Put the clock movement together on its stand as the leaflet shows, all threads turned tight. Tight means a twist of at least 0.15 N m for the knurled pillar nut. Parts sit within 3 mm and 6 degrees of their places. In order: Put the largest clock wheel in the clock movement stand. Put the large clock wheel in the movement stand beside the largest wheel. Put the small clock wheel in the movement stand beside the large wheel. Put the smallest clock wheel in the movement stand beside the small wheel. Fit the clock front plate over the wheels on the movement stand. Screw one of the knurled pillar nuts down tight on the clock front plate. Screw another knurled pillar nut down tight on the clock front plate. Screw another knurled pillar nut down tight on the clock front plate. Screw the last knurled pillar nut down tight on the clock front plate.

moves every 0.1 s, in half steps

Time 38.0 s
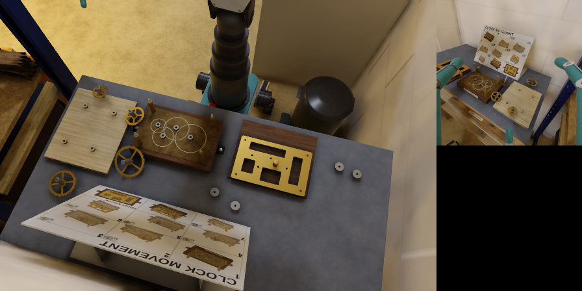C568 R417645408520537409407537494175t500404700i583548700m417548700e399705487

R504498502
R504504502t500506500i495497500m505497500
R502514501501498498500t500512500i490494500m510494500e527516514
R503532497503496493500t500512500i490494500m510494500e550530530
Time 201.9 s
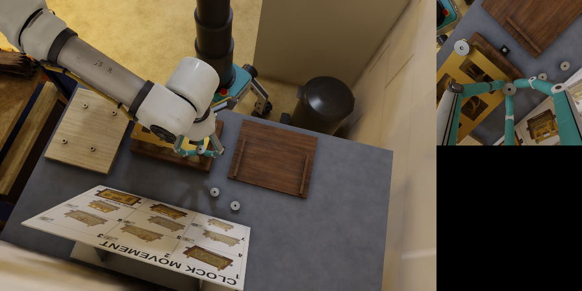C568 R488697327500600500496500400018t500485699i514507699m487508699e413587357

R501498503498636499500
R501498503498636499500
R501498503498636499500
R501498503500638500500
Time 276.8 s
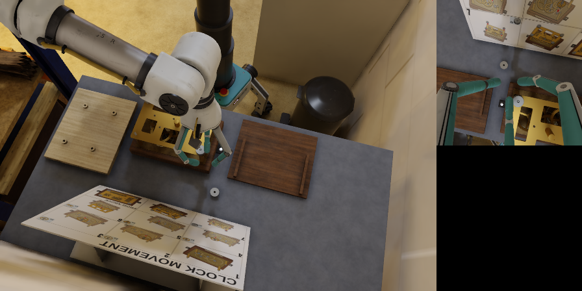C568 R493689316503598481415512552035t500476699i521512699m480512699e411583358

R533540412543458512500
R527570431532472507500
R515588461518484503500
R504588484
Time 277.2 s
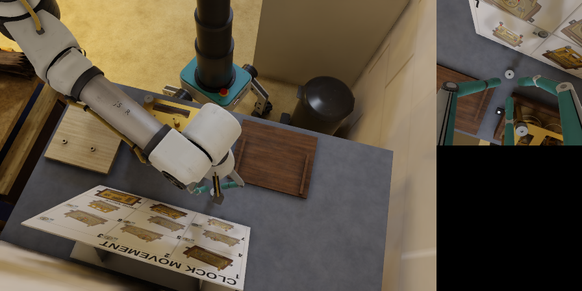C568 R497701306500600501408500538035t500476699i521512699m480512699e424598350

R498568499
R497544503
R498522504
hold
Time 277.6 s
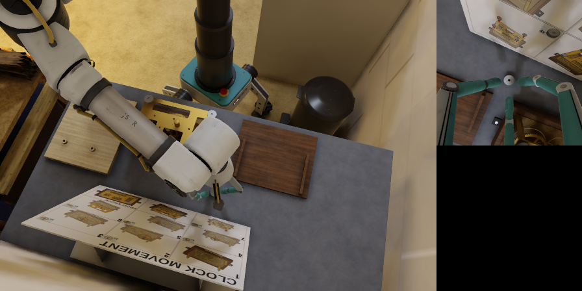C568 R497709306500600501407500538035t500476699i521512699m480512699e427602350

hold
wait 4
R498496504
R498494504
hold
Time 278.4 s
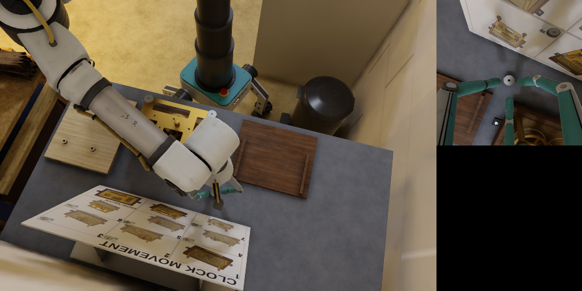C568 R497709306500600500407500538035t500476699i521512699m480512699e427602350

hold
hold
R501504503
R501512503
R501524503497500501500
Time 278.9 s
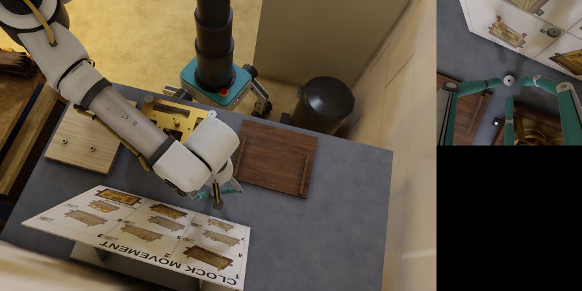C568 R497710306500600500407500538035t500476699i521512699m480512699e427602350

R501532503
R501536503
R501536503
R499530502e512512497
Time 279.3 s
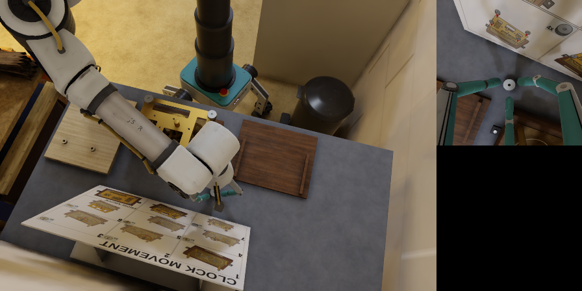C568 R497716305500600500407500538035t500476699i521512699m480512699e429605350

R499526502t500502500i498499500m502499500
R501516503t500504500i496498500m504497500
R500510504t500504500
Rt500504500i496498500m504498500
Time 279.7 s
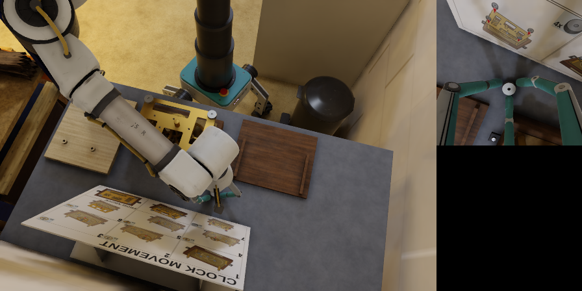C568 R497720305500600499407500538027t500480699i518510699m483510699e430606349

Rt500504500i496498500m504498500
R501498503t500504500m504498500
Rt500504500i496498500m504497500
Rt500502499i497498499m503498499
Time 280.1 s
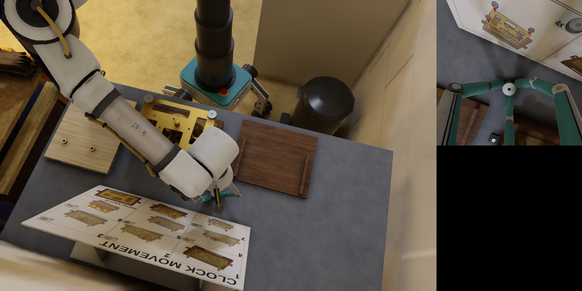C568 R497720305500600499407500538021t500483700i515509700m485509700e430606349

Rt500506498i491495497m509495497
Rt500511496i486491494m515492494
R498494504t500512496i485491494m516491494
R498480504
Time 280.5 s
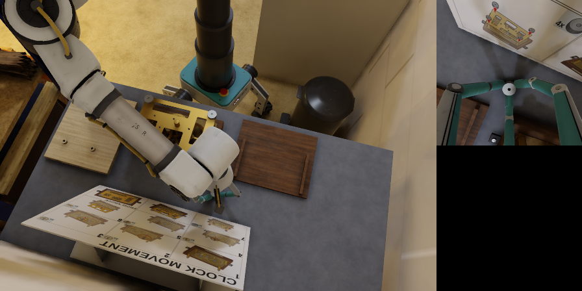C568 R497720305500600499407500538019t500484699i514508699m487508699e430606349

R498460504
R501426503
R501398503
R498376504
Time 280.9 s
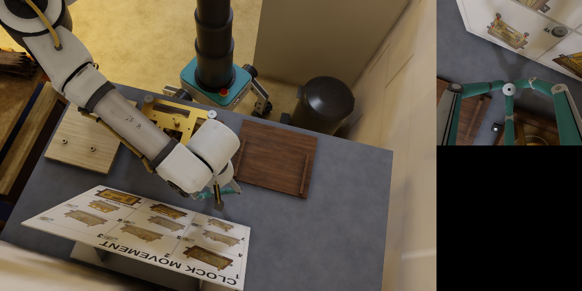C568 R497710305500600499407500538018t500484699i514508699m487508699e427602350

R492372509500496500500
R468388523500478500500
R444414539502454501500
R426446551502426501500
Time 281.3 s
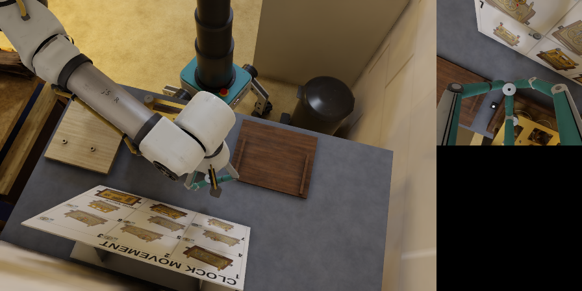C568 R494693307500600499405500532018t500484699i514508699m487508699e419592353

R422468556502406501500
R425484553502394501500
R429492550502388501500
R433496545500384500500e457450540
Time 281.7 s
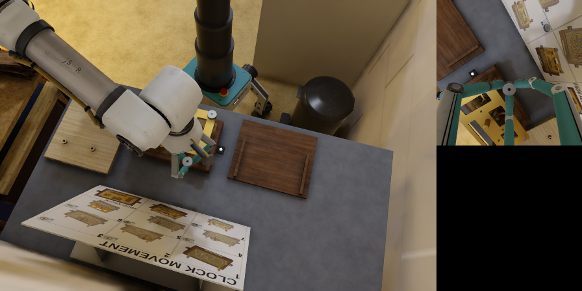C568 R480688316500600499405500470018t500484699i513508699m487508699e409580360

R435498546500382500500
R437498545501382498500
R435498546502384501500
R435498546502384501500
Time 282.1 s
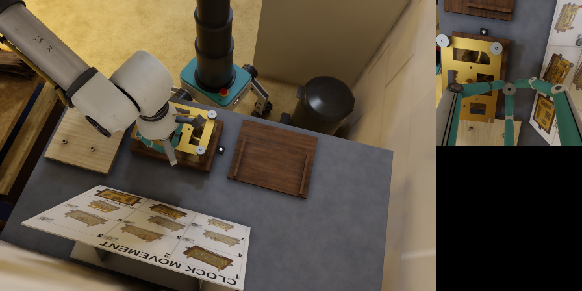C568 R469688324501600500446500416018t500484699i513508699m487508699e402572367

R432496547502386501500e465460546
R426498551502388501500
R423500554500396500500
R425504553500416500500
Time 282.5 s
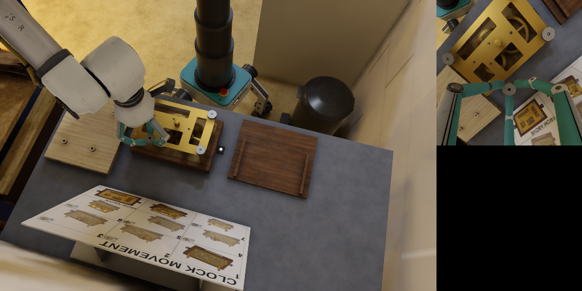C568 R456688332501600500509500400018t500484699i513508699m487508699e397564375

R432508547500440500500
R452512536502464501500
R468514523
R486510513
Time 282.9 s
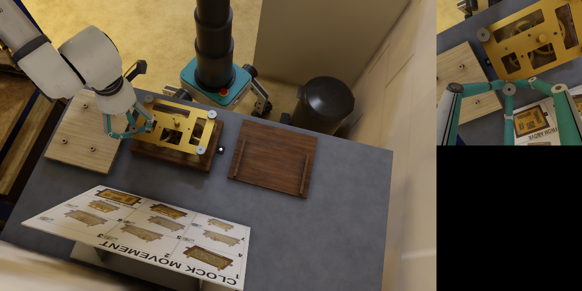C568 R447689338501600501535500406018t500484699i513508699m487508699e394559381

R496504505500498500500
hold
hold
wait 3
R504498502t500510497m516492493
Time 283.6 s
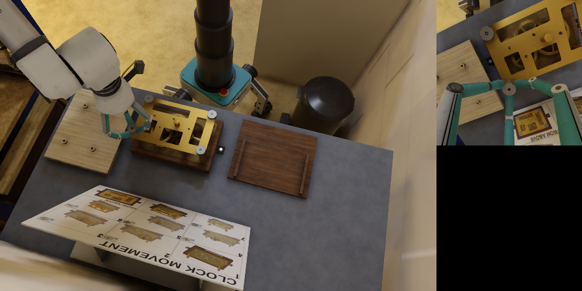C568 R446691338501600501537501407018t500484699i513508699m487508699e393559382

hold
hold
R503498503
hold
hold
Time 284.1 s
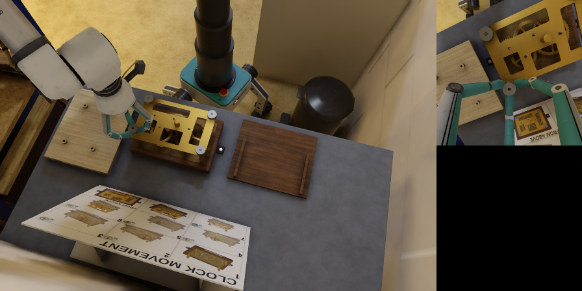C568 R446691338501600501537501407018t500484699i514508699m487508699e394559381

R501502503497500501500
R501506503
R502510505i485492494m514491494
R502514505
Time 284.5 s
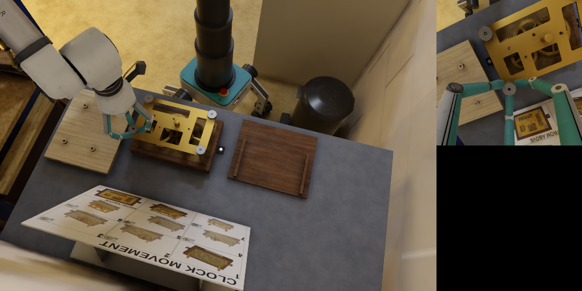C568 R446692338500600500537500407018t500484699i514508699m487508699e394559381

R501516503
R501516503
R502516501
R503514503
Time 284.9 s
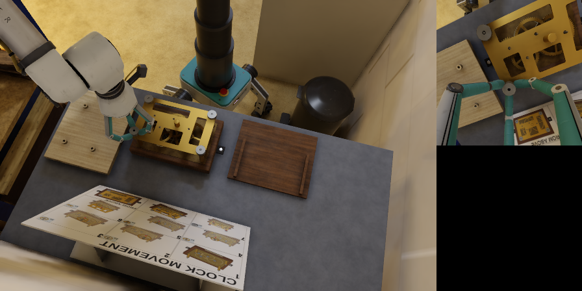C568 R446695339500600500537500407018t500484699i513508699m486508699e395561379

R503510503
hold
Ri487491495m517492494
R503498503
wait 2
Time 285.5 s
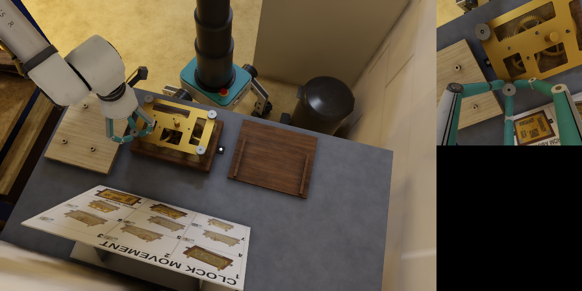C568 R446697338500600500537500407018t500484699i513508698m486508699e395562378

R503498503500544500500
R503498503500588500500e502506496
R503498503500622500500
R503498503500632500500
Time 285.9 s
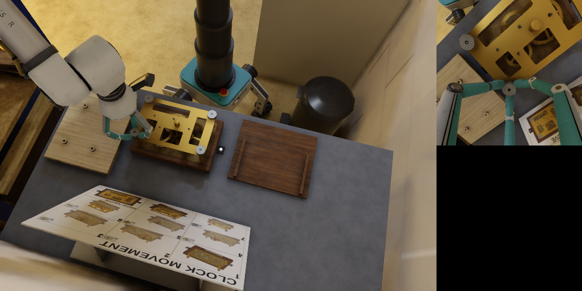C568 R446697338500600500499500400018t500484699i513507699m487509699e395561378

R503498503500636500500e505502493
R503498503500636500500
R503498503500636500500
R503498503500636500500t500509497i485492494m515489494e505502493
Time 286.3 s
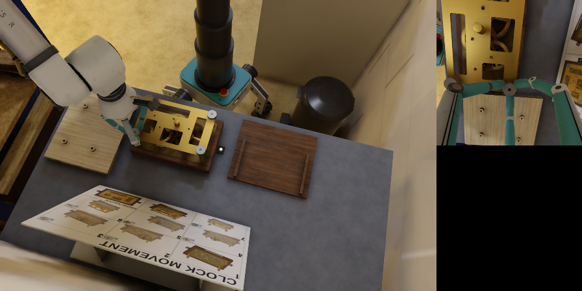C568 R446697339500600500428500431018t500485699i514507699m487509699e396561377

R503498503500636500500
R503498503500634500500
R503498503500634500500e505502493
R503498503500634500500
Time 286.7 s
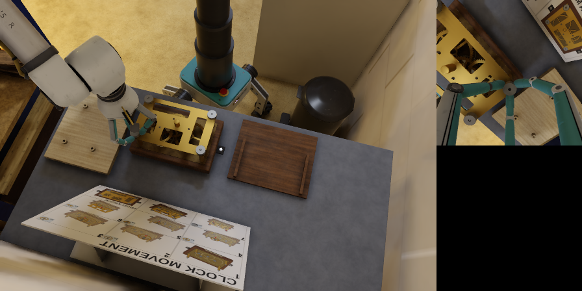C568 R446697339500600501400500493018t500485698i514508699m487509699e397560377

R503498503500636500500i484493494m514489494
R501498503500636500500e504500495
R503498503500636500500
R503498503500634500500
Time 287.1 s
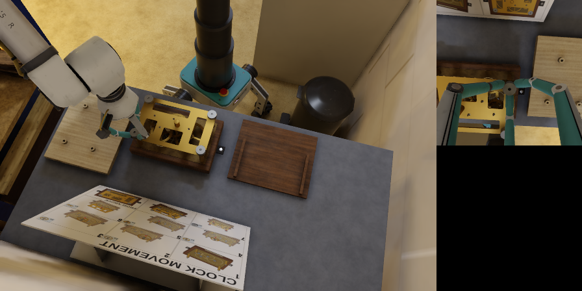C568 R446697339500600501425500566018t500485698i514508699m487508699e398559376

R503498503500634500500
R503498503500634500500e505500493
R503498503500634500500
R503498503500634500500
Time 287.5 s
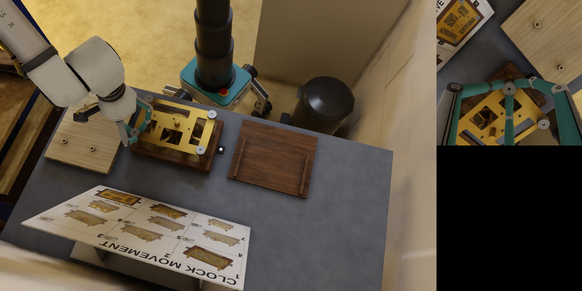C568 R446697339500600501495499600018t500484699i514507699m487508699e399557376

R501498503500636500500
R503498503500636500500e508498492
R503496503500636500500t500509498i486496496m511493496
R501496503500634500500
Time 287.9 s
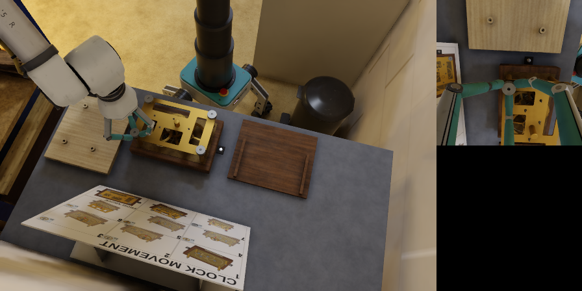C568 R446697339501600500575500567018t500483699i514507698m487507699e400555375

R501498503500634500500i486495495m512493495
R503498503500634500500m514493494e510496491
R503498503500634500500
R503498503500628500500t500507498i490495497m511494496
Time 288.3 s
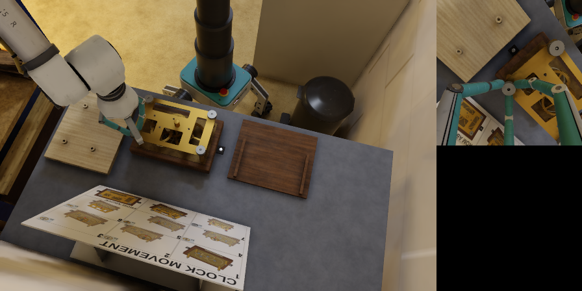C568 R446697339500600500600500494018t500484699i513508698m486507699e403553374

R503498503500594500500t500502499i497499499m504498499
R503498503500546500500t500499500i501500500m499500500
R501498503500476500500t500499500i501501500
R501498503500416500500t500498500i502502500m499501500e484518506
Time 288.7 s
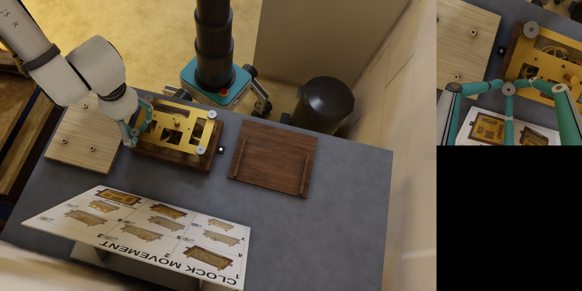C568 R446697339500600500591500459022t500482699i514508699m484508699e404552373

R501498503500378500500t500498500i502502500m498501500
R501498503500364500500t500497500m498502500
R501498503500362500500t500499500i502501500
R501498503500362500500t500499500i502501500m498501500e484520506
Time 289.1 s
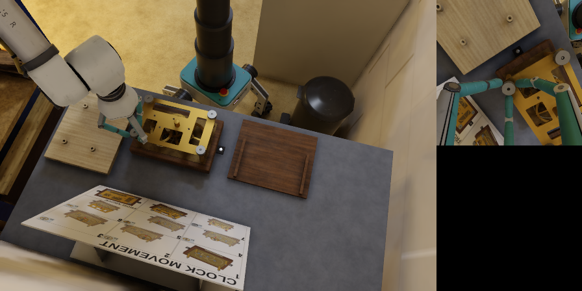C568 R446697339500600500595499532027t500479699i516510699m482510699e402554374

R501498503500360500500m499501500
R501498503500360500500t500499500m499501500
R500498504499360502500i501500500
R501496503500362500500e492516503
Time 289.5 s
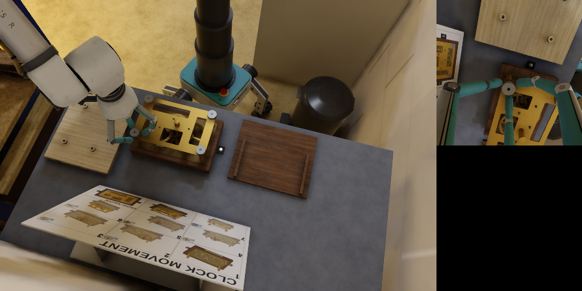C568 R446697339501600501550499587030t500479699i518511699m481510699e400556375

R501496503500360500500
R502498501500360500500
R501498503500360500500e490516504
R503498503500362500500
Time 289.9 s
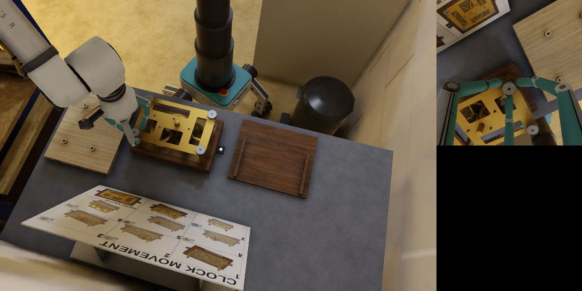C568 R446697339500600501470499596030t500478699i518511699m481511699e398558376

R501498503500362500500
R501498503500360500500
R501498503500360500500
R501498503500360500500e492514503
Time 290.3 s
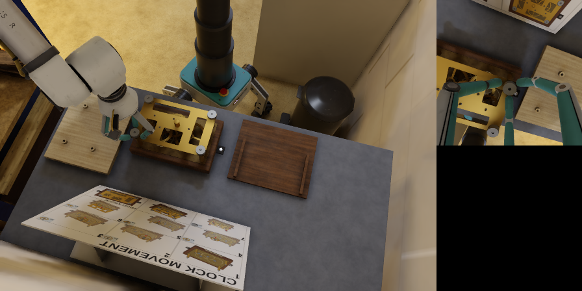C568 R446697339499600501406499534030t500478699i518511699m481511699e397559376

R501498503500360500500
R501498503500360500500
R501498503500360500500
R503496503500362500500e495510502
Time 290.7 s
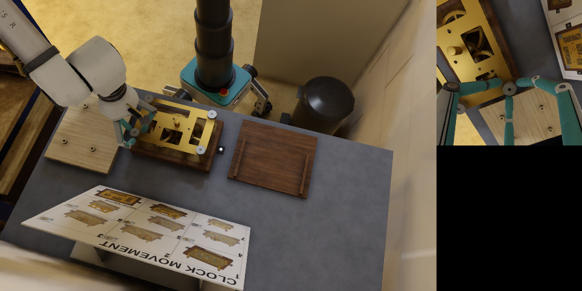C568 R446697339499600500411499454030t500478699i518511699m481511699e396560377

R503496503500362500500
R501496503500360500500
R501498503500360500500
R501498503500360500500t500502500i499499500m502499500e495512502
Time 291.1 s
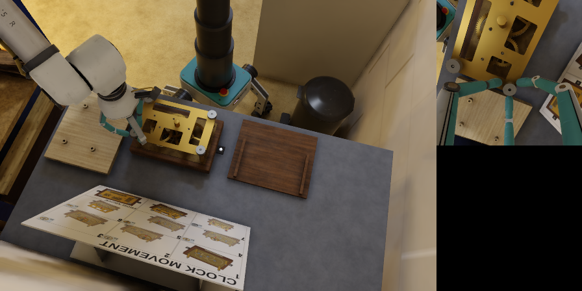C568 R446697339500600500473500404030t500478699i518511699m481511699e396561378

R501498503500360500500t500504500i497498500m504498500
R501498503500368500500t500504500
R501498503500406500500t500504500i497498500m504498500
Rt500504500i497498500m504498500
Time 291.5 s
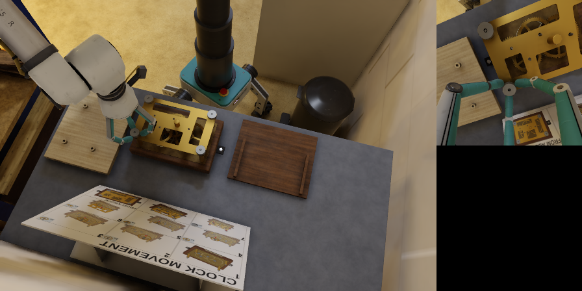C568 R446697339500600500547500411023t500483699i516509699m484509700e395562378

R503498503500484500500t500504500i497498501m500501500
Rt500499500i497498501m500501500
Rt500503499i497498499m506497498
R502498501500508500500t500507497i492496496m513493495
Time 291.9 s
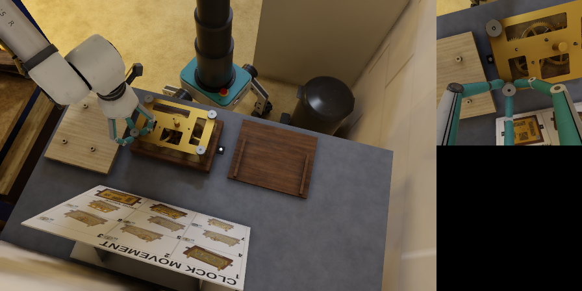C568 R446697339500600500553500415021t500483699i514508700m484509700e395562378

R501498503500546500500t500508497m512493496e498508499
R501498503500590500500t500509497i491495496m512492496
R501496503500622500500i490496497
R501496503500634500500t500508498m510490496
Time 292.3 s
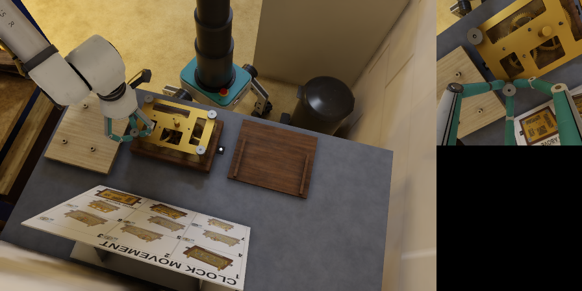C568 R446697339500600500515500401019t500485699i514507699m486510699e395562378

R501498503500638500500i490497497e504500495
R501498503500638500500
R501496503500640500500
R501496503500640500500
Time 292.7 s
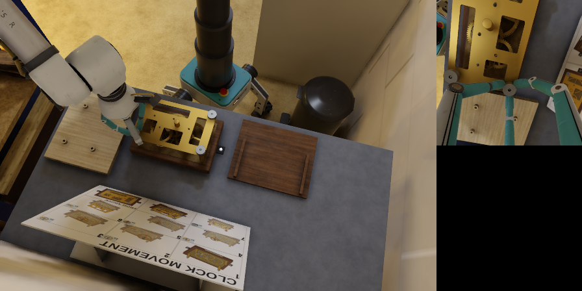C568 R446697338500600500438500421019t500485699i514507699m486509699e396561378

R501496503500640500500e502502496
R500498504500638500500
R500498504500638500500i489497496m510490496
R500498504500638500500
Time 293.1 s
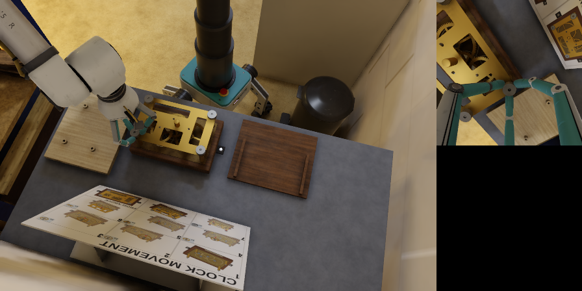C568 R446697338500600500400500491019t500484699i514508699m486508699e396560377

R503496503500640500500i488496496m510490496
R503496503500640500500t500510497i486495495m512490495e504500495
R502496505500640500500t500511496i485493494m514489494
R502496505500638500500i484493494
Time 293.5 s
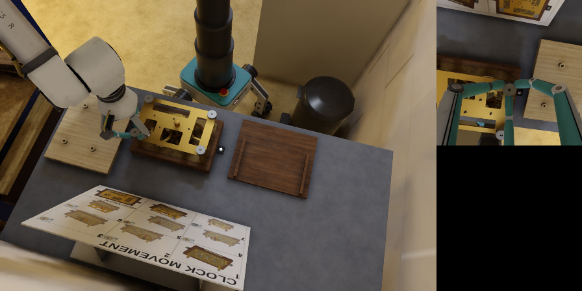C568 R446697338500600501419500559019t500485699i513508699m486508699e397559376

R502496505500638500500
R503496503500638500500i485493494e504500495
R503496503500640500500
R503496503500640500500
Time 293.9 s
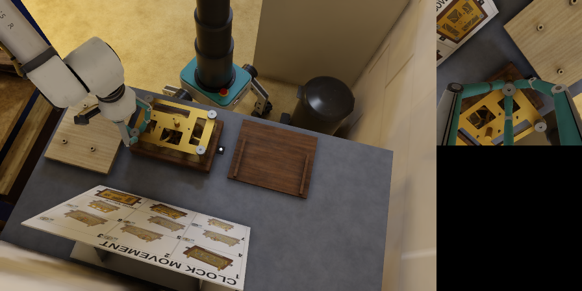C568 R446697338500600501488499599018t500484699i513508699m485507699e398558376

R503496503500640500500
R505496504500638500500t500510497i488494495m513491495e508496492
R503496503500638500500t500508498i491495497m511493496
R503496503500638500500i490495497
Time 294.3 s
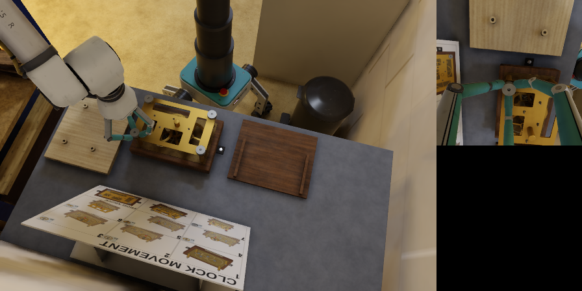C568 R446697339501600500572499570019t500484699i513508698m485507699e400556375

R503496503500640500500t500510497i488494496m513492495
R503496503500640500500t500508498i490496497m510493497e509496493
R504496502500640500500
R503496503500632500500t500506498i493497497m508494497
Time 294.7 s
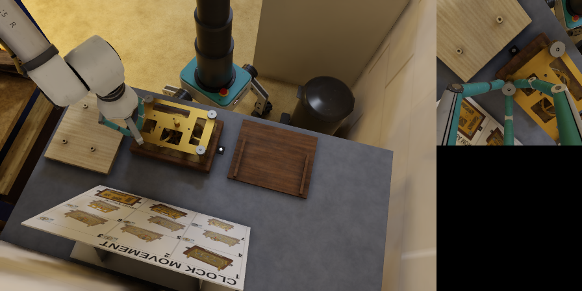C568 R446697339501600500600499495019t500484699i513507699m485507700e402553374

R501496503500596500500t500502499i497499499m503498499
R501496503500546500500t500499500i501500500m500500499
R501496503500476500500t500499500i501501500m499501500
R501496503500418500500t500499500i501501500m498501500
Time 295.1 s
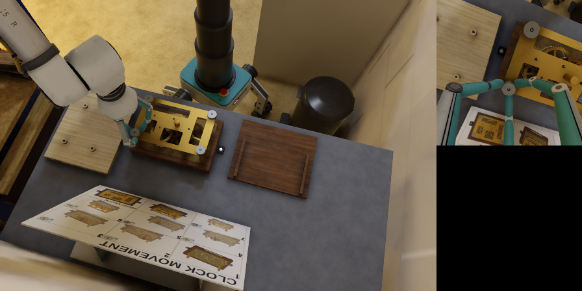C568 R446697339500600500592500460022t500482699i515508699m484508700e404552373

R501498503500378500500t500498500i502502500m498501500e482522507
R501498503500364500500t500497500m497501500
R501500503500360500500t500498500i502501500m498501500
R501498503499360502500t500499500i502501500
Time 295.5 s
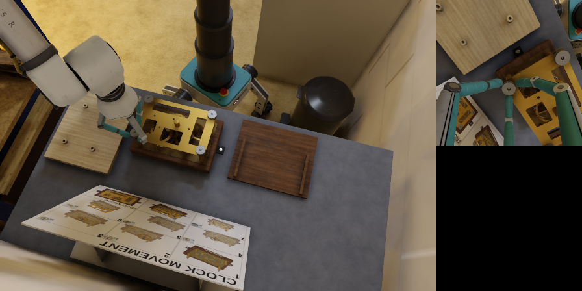C568 R446697338501600500597499522027t500480699i517509699m482509700e401554374

R503498503499360502500t500499500m499501500e488520503
R503498503500362500500
R501498503500362500500i501501500
R499498502500362500500
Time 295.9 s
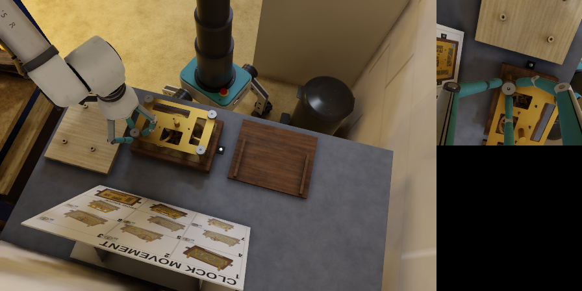C568 R446697339500600501541499591030t500478699i518510699m481510700e399557375

R501498503500360500500
R501498503500360500500e490518504
R501498503500360500500
R501498503500360500500
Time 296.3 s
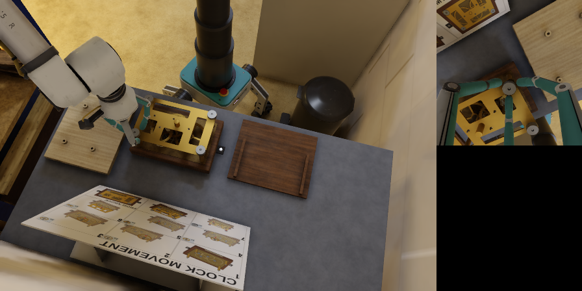C568 R446697339500600501461499592031t500478699i519511699m481510700e398558376

R501496503500360500500
R503496503500360500500
R503498503500360500500e490516504
R501498503498360499500
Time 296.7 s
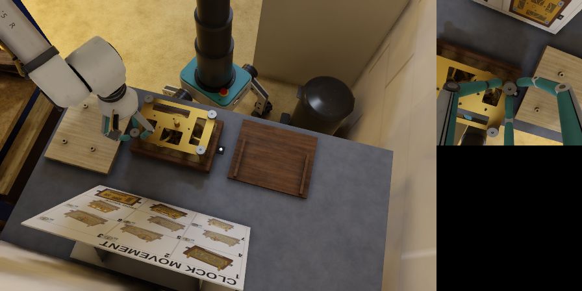C568 R446697339500600501410499543031t500478699i519511699m481510700e397559377

R501498503500362500500
R501498503500362500500
R503498503500362500500
R501498503500360500500
